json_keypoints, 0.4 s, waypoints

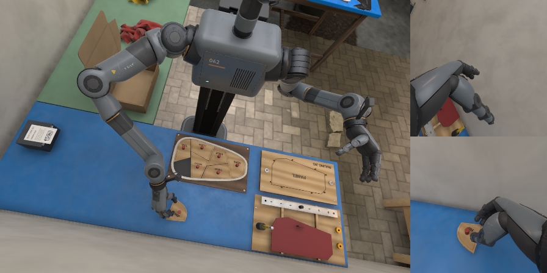R 597 -114 90, 6 48 -87, 99 -16 -2, 29, tips 17 24 124, 26 69 124, 6 70 125, -13 40 66. L 394 426 460, 85 -52 -11, -52 -85 2, 96, tips 17 13 122, 29 -106 123, 6 -107 125, -18 -107 121. Base. Camera 625 -86 992, -39 6 -92, -16 98 13
{"right": {"points": [589.6, -171.5, 194.8, 572.7, -109.7, 90.4, 621.0, -117.6, 89.4], "thumb": [17.0, 23.9, 123.8], "index": [25.6, 69.3, 124.4], "middle": [5.6, 69.5, 124.7], "ring": [-13.1, 40.3, 66.4]}, "left": {"points": [292.0, 488.6, 473.2, 363.4, 376.7, 461.3, 423.9, 475.6, 459.2], "thumb": [16.9, 12.6, 122.0], "index": [29.1, -106.0, 123.5], "middle": [5.6, -106.9, 124.6], "ring": [-18.0, -107.0, 121.0]}, "base": [0.0, 0.0, 0.000]}

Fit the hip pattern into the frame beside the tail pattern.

{"right": {"points": [592.2, -178.7, 194.5, 580.4, -113.2, 91.7, 628.3, -123.4, 91.4], "thumb": [17.0, 23.8, 123.9], "index": [25.9, 69.3, 124.4], "middle": [5.6, 68.9, 124.7], "ring": [-13.1, 40.3, 66.5]}, "left": {"points": [291.9, 488.9, 473.2, 363.2, 377.0, 461.3, 423.8, 475.9, 459.3]}}
